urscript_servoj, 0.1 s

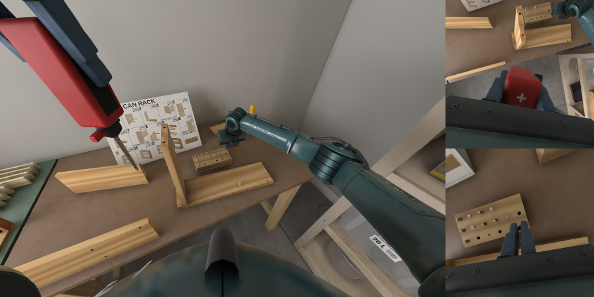R joints 71 9 -76 59 56 -70 33, 637 -26 110, 37 11 -92, 29 -96 0, 6. L joints 153 47 -95 114 -48 101 -113, 296 166 520, 28 -4 -96, -8 -100 2, 42. Torso joints 415. Base. Head 0 42. Camera 113 0 569, 74 0 -67, 0 -100 0
servoj([1.2383, 0.1567, -1.3244, 1.0260, 0.9785, -1.2216, 0.5748]) # right
rq_move(241) # right
servoj([2.6715, 0.8191, -1.6602, 1.9874, -0.8318, 1.7609, -1.9770]) # left
rq_move(158) # left
set_torso([0.415])
set_base([0.000, 0.000, 0.0000])
set_head([-0.0009, 0.7346])

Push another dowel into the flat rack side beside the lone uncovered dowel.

servoj([1.2269, 0.2865, -1.3592, 1.2851, 0.9793, -1.2797, 0.7023]) # right
rq_move(255) # right
servoj([2.6727, 0.8173, -1.6595, 1.9832, -0.8310, 1.7637, -1.9782]) # left
rq_move(181) # left
